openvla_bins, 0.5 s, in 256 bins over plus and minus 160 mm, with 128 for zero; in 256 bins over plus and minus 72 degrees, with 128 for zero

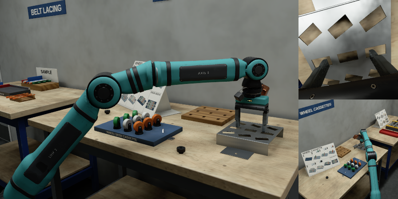R 394 103 1062, 5 97 23, -78 -11 62, 90. Camera 420, -4 -97 -23

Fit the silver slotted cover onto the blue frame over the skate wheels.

128 132 129 128 128 128 209
